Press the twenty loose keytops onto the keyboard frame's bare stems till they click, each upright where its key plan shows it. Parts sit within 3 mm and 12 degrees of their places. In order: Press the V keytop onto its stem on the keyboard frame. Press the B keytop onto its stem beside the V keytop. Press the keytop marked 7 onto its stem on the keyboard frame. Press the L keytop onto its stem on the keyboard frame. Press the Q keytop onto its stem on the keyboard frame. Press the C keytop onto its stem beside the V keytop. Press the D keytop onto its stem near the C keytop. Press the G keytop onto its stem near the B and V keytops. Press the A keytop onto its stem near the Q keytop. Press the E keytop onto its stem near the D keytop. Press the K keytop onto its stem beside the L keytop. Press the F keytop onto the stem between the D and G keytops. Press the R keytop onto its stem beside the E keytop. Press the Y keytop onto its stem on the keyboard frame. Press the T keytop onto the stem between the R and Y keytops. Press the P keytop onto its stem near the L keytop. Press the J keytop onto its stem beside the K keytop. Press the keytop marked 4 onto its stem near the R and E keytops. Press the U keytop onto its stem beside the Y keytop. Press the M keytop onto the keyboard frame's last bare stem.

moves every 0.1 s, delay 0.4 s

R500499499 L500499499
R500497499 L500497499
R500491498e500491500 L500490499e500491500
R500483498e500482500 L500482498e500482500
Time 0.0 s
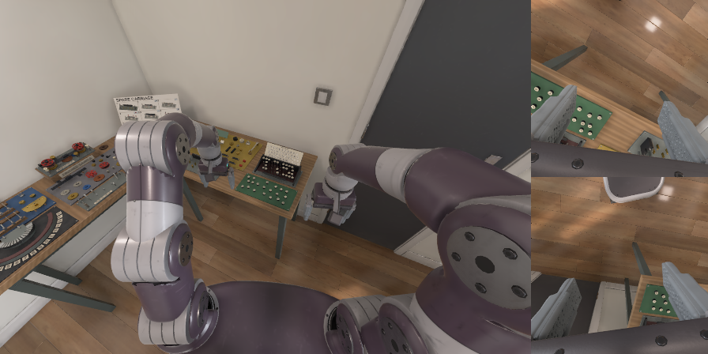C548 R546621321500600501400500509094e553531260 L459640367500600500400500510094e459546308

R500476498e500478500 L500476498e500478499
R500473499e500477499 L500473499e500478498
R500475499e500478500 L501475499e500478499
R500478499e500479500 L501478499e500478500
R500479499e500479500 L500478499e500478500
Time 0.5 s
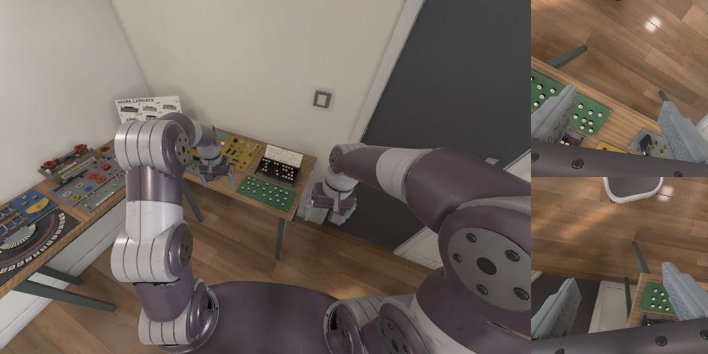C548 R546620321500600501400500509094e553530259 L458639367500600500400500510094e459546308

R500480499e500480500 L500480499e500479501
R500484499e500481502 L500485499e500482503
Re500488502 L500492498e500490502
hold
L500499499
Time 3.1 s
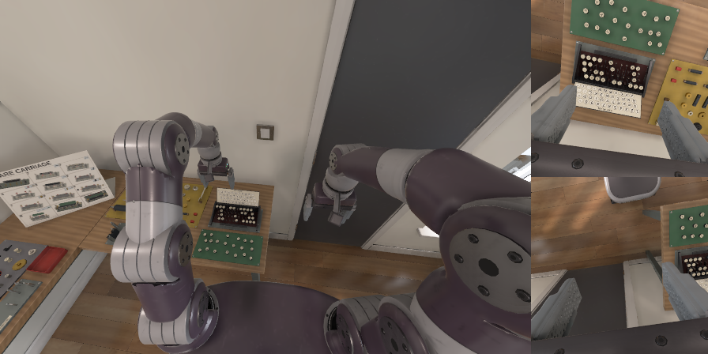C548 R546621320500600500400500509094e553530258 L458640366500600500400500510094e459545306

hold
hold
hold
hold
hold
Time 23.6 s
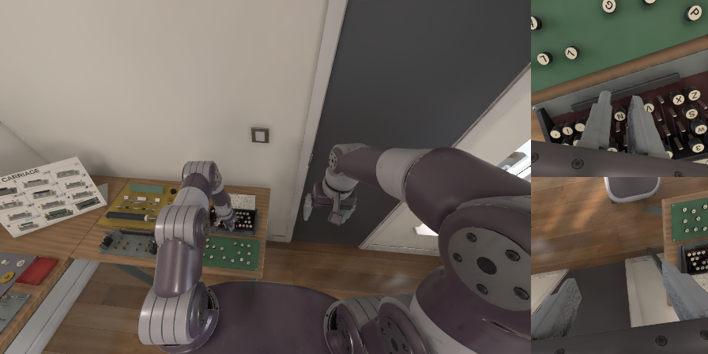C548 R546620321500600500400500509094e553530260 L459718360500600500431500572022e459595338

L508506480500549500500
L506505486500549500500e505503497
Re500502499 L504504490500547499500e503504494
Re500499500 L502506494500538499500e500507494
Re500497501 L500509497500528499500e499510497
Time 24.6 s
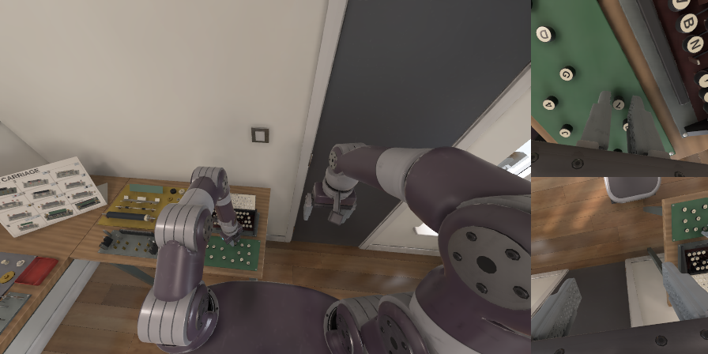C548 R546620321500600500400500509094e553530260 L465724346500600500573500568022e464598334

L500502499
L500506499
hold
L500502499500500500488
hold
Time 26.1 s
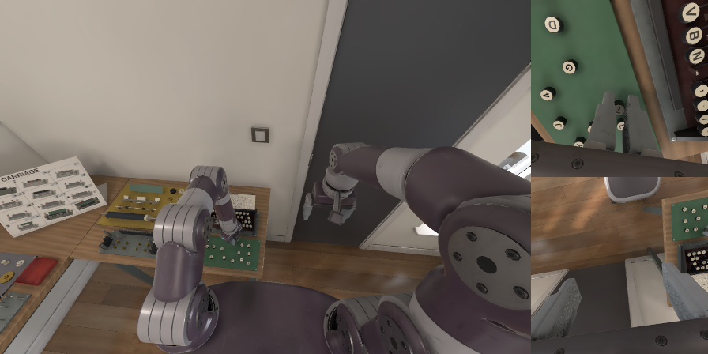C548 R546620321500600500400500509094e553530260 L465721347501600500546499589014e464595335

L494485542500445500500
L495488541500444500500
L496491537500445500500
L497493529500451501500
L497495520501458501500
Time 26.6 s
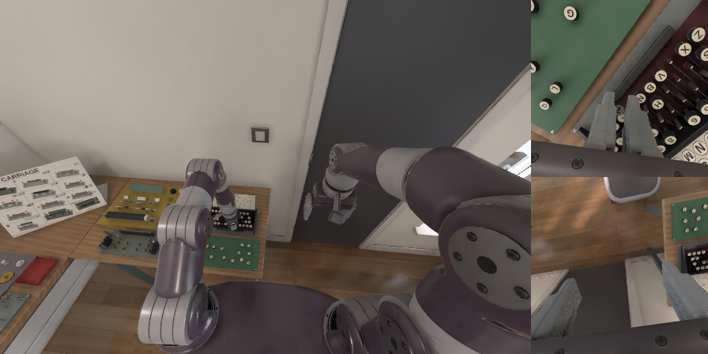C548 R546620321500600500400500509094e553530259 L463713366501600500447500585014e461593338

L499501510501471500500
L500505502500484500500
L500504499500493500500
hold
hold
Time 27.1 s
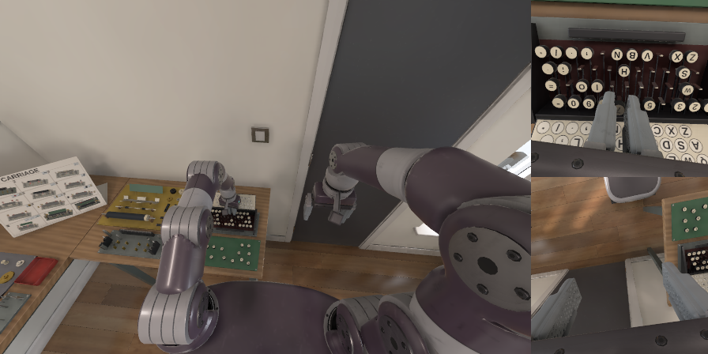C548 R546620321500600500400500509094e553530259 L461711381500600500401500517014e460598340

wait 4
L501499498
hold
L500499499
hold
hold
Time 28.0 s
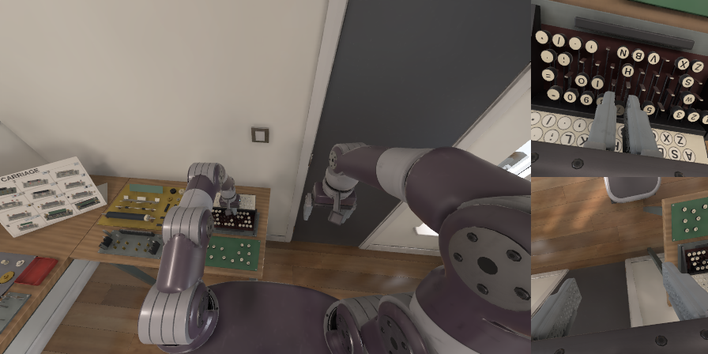C548 R546620321500600500400500509094e553530259 L461712381500600500401500511014e460599340

L500501500
L500502500
L500502499
L500502499
L500503499
L500502499
hold
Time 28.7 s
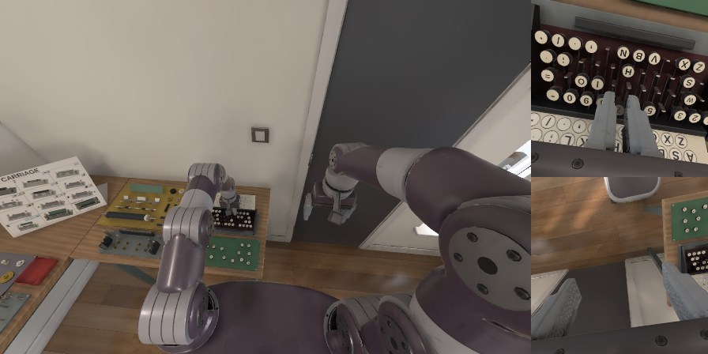C548 R546620321500600500400500509094e553530259 L461713381500600500401500511014e460600340

hold
L500499499500500500510
L500499499500500500505
hold
hold
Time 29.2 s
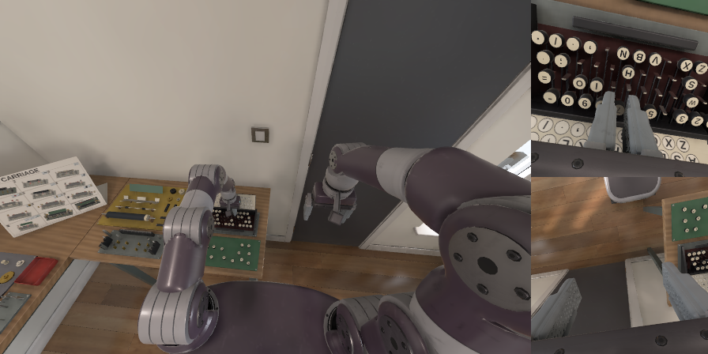C548 R546620321500600500400500509094e553530259 L461714381500600500401500511014e460601340

hold
L500496499
L500493499501500500481
hold
hold
L500503499
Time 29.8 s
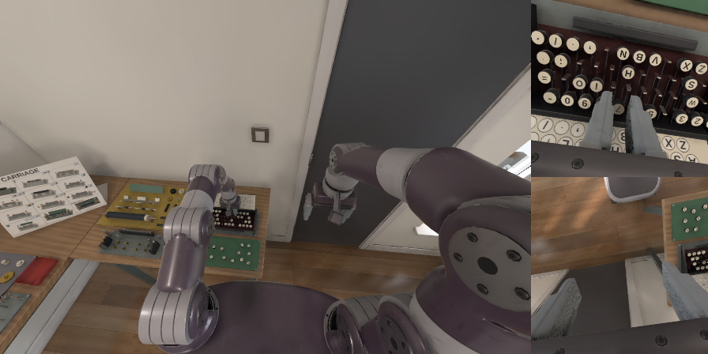C548 R546620321500600500400500509094e553530259 L461714381500600500401500511019e460600340

L500508499
L500511499
L500512499
L500513499
hold
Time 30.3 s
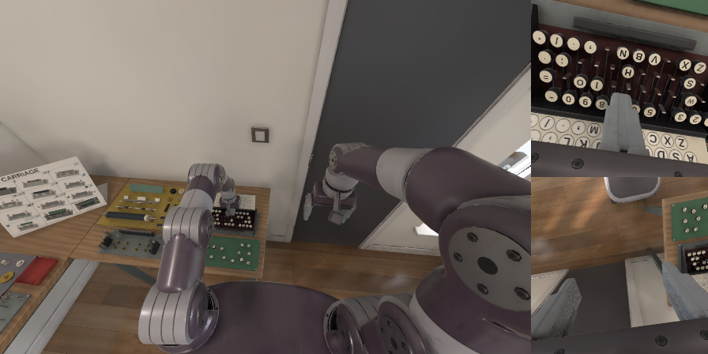C548 R546620321500600500400500509094e553530260 L461714381500600501401500511000e460601340

hold
L500499499
L501488497499500500522
L505487487
L510496471
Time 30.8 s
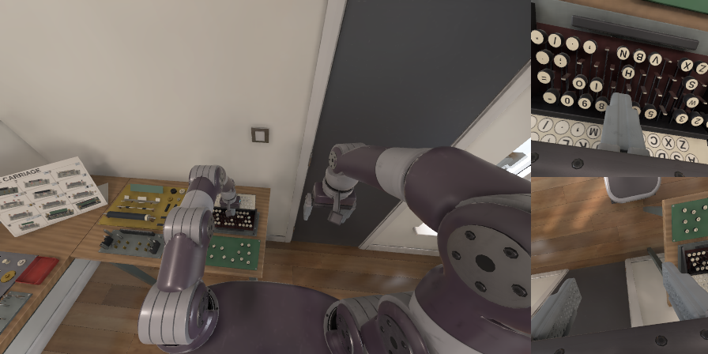C547 R546620321500600501400500509094e552530261 L461715383500600502401500511000e460602342

L515503455
L519508445
L520513441
L520516442
Re500499501 L516514453499500500500e518506500
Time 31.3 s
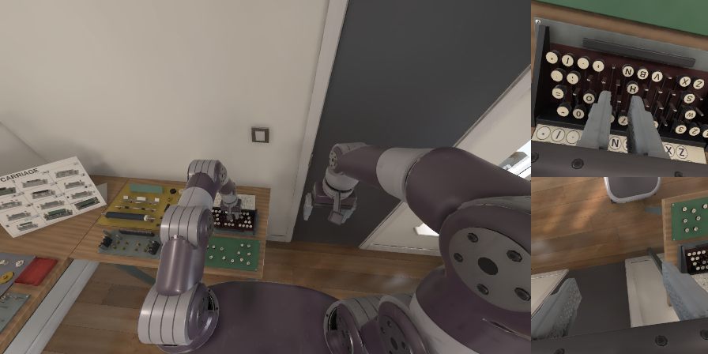C548 R546620321500600500400500509094e553530259 L465713369500600501401500511022e463593338

L511512466e514508503
L505512481e508510503
L501511493
L500506499
hold
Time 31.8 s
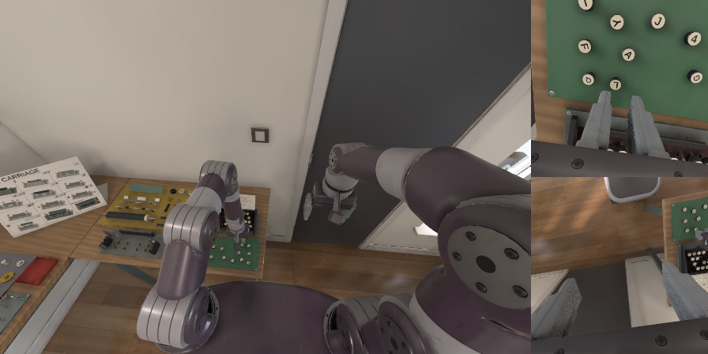C548 R546621321500600500400500509094e552530260 L474721343500600500401500511022e473595336

hold
hold
L500503499
L500506499
L500505499
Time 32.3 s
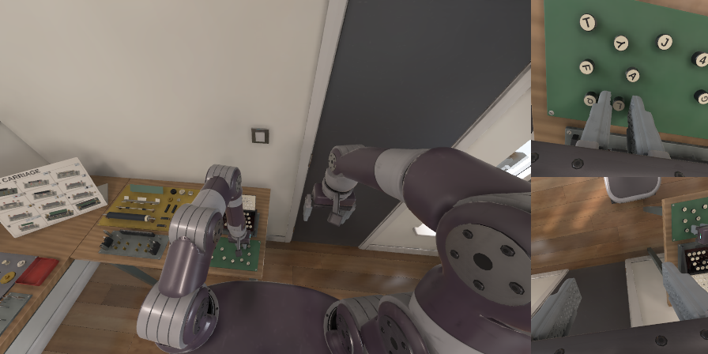C548 R546621321500600500400500509094e553531260 L475725341500600500401500511022e474598337

L500502500500500500488
hold
hold
hold
L499498499500500500496
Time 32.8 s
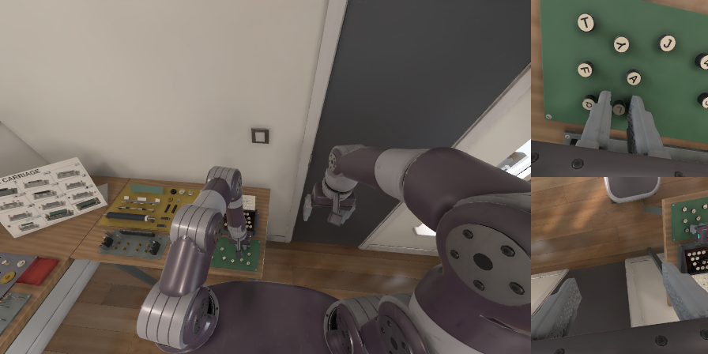C548 R546621321500600500400500509094e553531260 L475727341500600500401500511014e474600337

L499491499500499500505
L500483501
L499482515
L498485530
L498487545
L497487554
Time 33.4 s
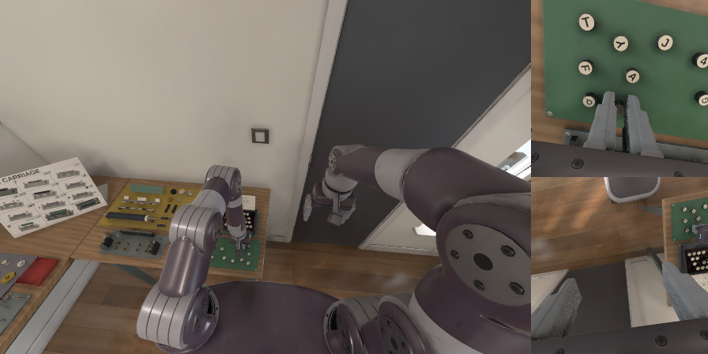C548 R546621321500600500400500509094e553531260 L475723341500600500400500510014e473597336

L497490548501499500500
L498495536
L499501520
L499505506
L500504499
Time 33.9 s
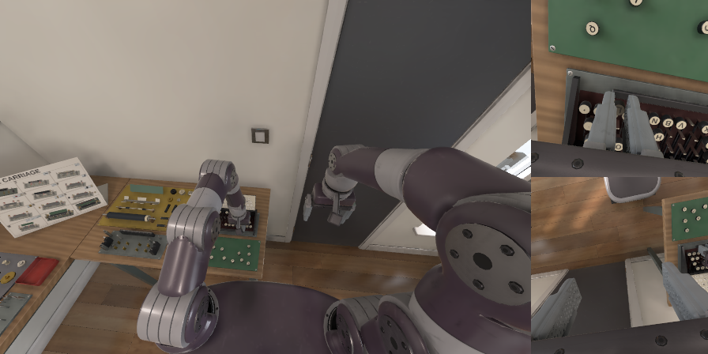C548 R546621321500600500400500509094e553531260 L473716365500600499400500509014e469595338

hold
hold
hold
L500502499
L500504499
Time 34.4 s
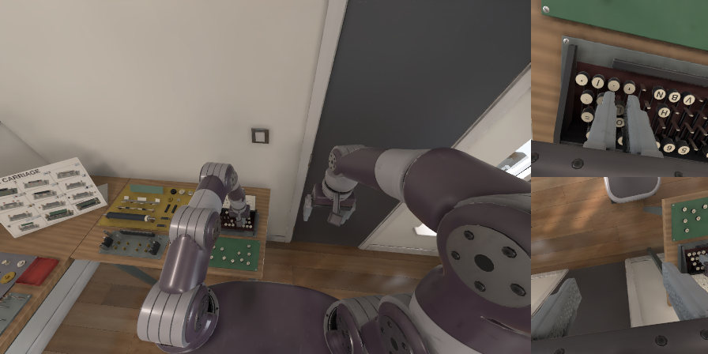C548 R546621321500600500400500509094e553530260 L473718370500600500400500509014e469598339

L500504500
L500503500
hold
hold
L500500499500500500510
L500500499500500500505
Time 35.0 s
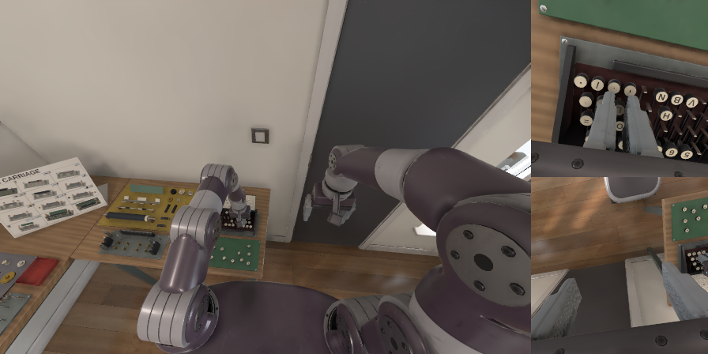C548 R546621321500600500400500509094e553530260 L473720370500600500400500509014e469600340

hold
hold
L500499499
L500496499
L500494499500500500481
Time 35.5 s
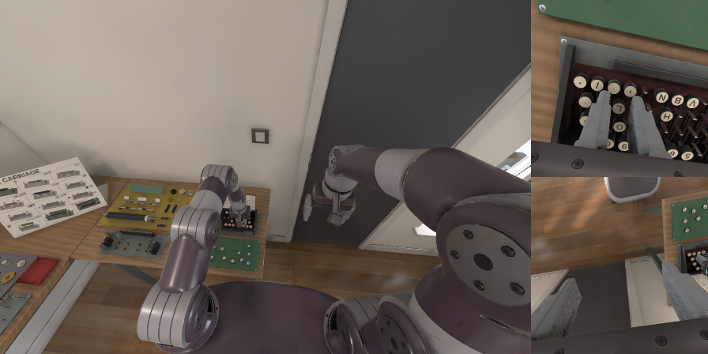C548 R546621321500600500400500509094e553531260 L473720370500600500400500509019e469601340

L500495499
L500498499
L500503499
L500507499
L500510499
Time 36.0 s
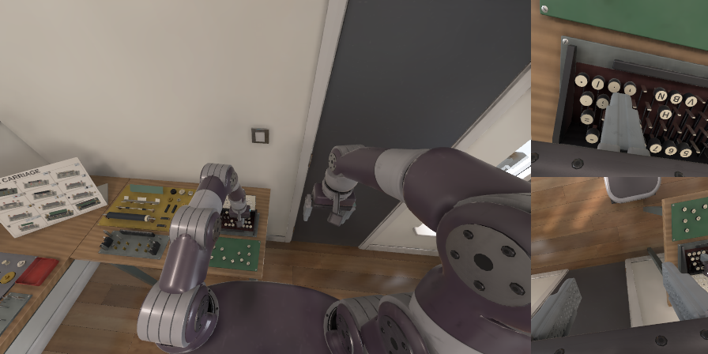C548 R546621321500600500400500509094e553531260 L473719370500600500400500509000e469599340

L499513499
L499514498
hold
hold
hold
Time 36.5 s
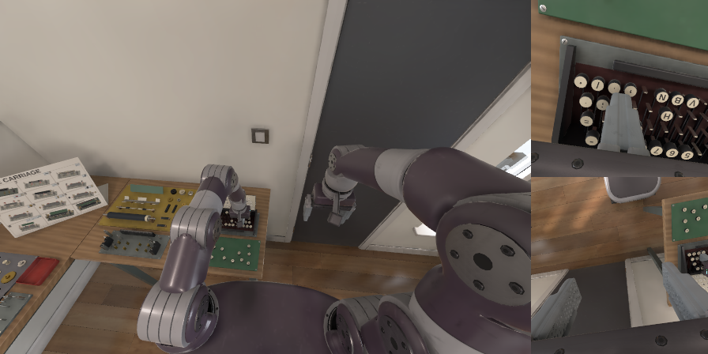C547 R546621321500600501400500509094e552531262 L473720372500600501400500509000e469601341

L500500499
L500489497499500500522
L503486490499497500500
L507492479500493500500
L512499466500489500500
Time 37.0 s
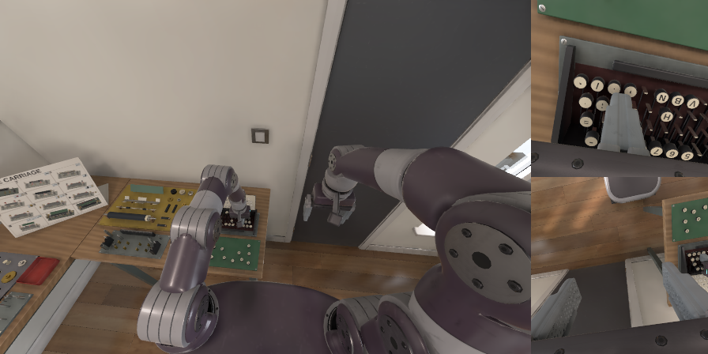C547 R546621321500600501400500509094e552531261 L473720371500600501400500509000e469601341

L515503457500487500500
L515507455500486500500
L515510456500486500500
Re500501501 L513510464500486499500e515506490
Re500502500 L509508474500486500500e509508485
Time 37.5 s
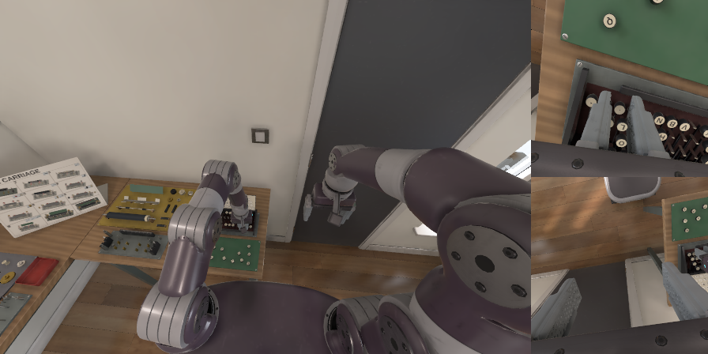C548 R546621321500600500400500509094e553530260 L478718357500600500400500494022e474594337

Re500502500 L504509485499489500500e503510488
L501510495499492500500
hold
hold
L500500500
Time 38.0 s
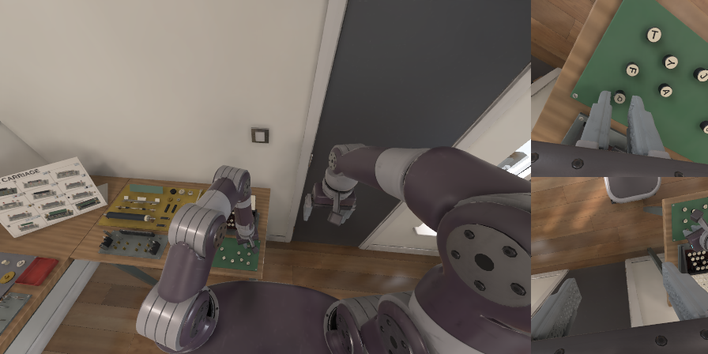C548 R546621321500600500400500509094e552530260 L484722340500600500405500469022e480597331

hold
hold
L500502500
L500505500
L499505499
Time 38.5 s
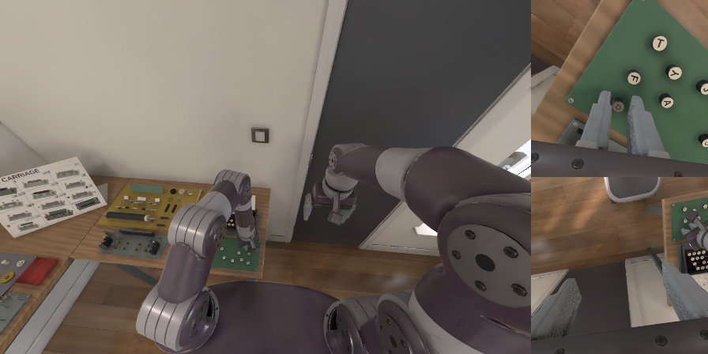C548 R546621321500600500400500509094e552530260 L484724340500600500406500465022e480598331

L499502499501500500488
L500500499
hold
hold
L500498499
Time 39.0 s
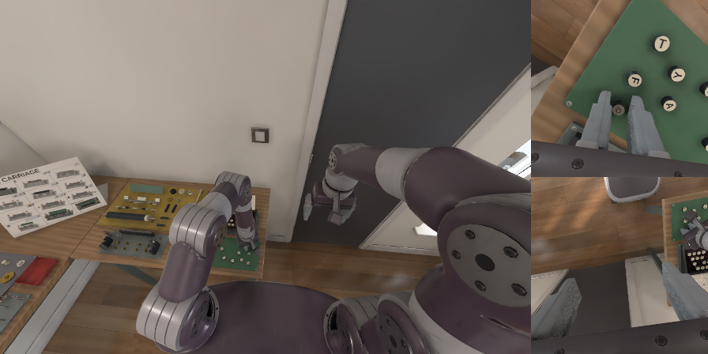C548 R546621321500600500400500509094e552530260 L484726340500600500406500466018e480600331

L500491500500501500496
L499484501500503500505
L493486504499505500500
L486492508499507500500
L478494516500508500500
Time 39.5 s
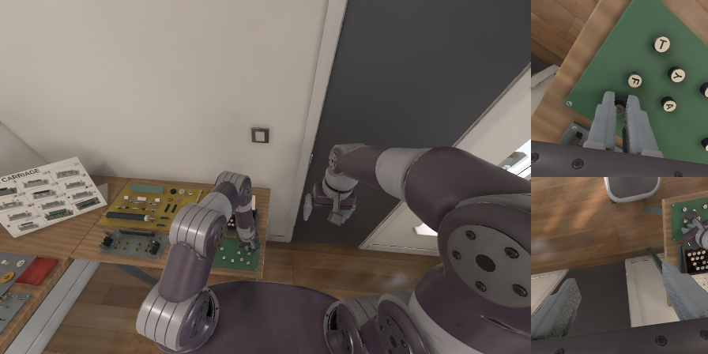C548 R546621321500600500400500509094e552530260 L484725340500600501406500466014e481599331

L470492522501508500500
L463490527500508500500
L459490530500508500500
L457491533501508500500
L456491534501508501500
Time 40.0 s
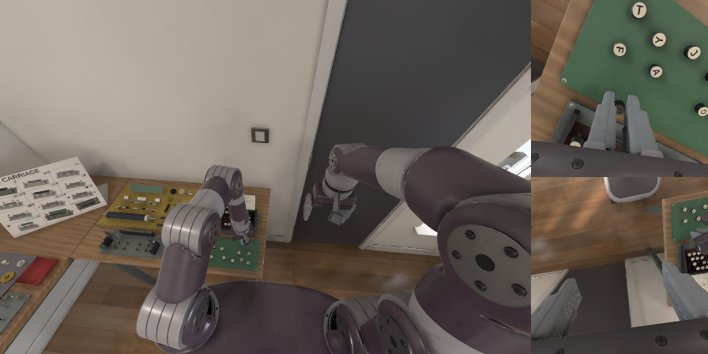C548 R546621321500600500400500509094e552530260 L474719347500600500402500479014e471594333

L456492534500507501500
L457494532500507501500
L462495528501508501500
L467496524501508501500
L476497518500507500500
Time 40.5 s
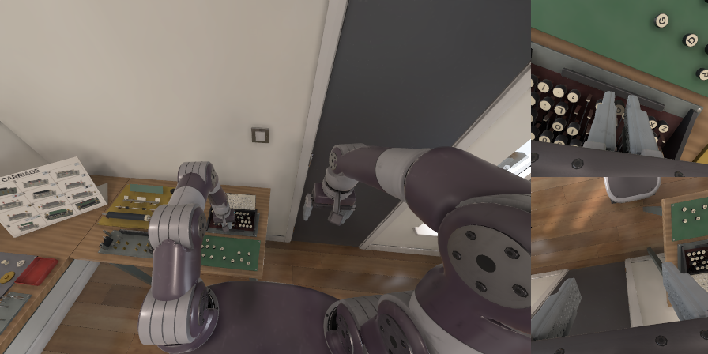C548 R546621321500600500400500509094e553530260 L451715366501600500400501494014e453595336

L484499513500506500500
L492503506501504501500
L498505501501502501500
L501504499
hold
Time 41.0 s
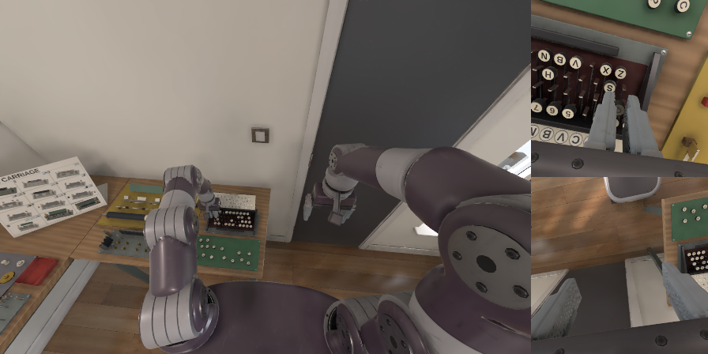C548 R546621321500600500400500509094e553530260 L435713378501600499400501508014e443601337

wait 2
L500500499
L500501499
L500501499
L500502499
L501503499
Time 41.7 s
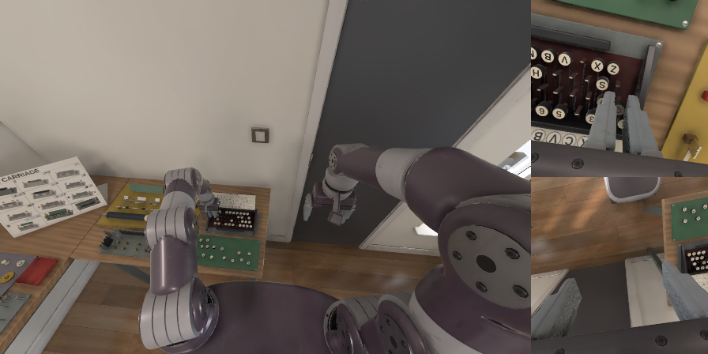C548 R546621321500600500400500509094e553530260 L435715379500600500400500510014e443603338

L501502499
L500501499
L500500499
hold
hold
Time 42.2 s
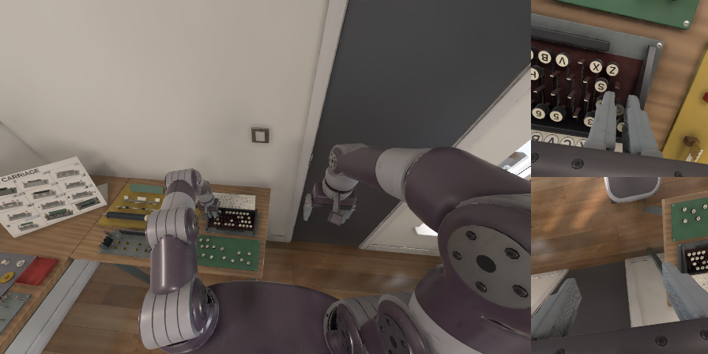C548 R546621321500600500400500509094e553530260 L435717379500600500400500510014e443604338

L500499499500500500510
L500499499500500500505
hold
hold
L501498499
L501494499
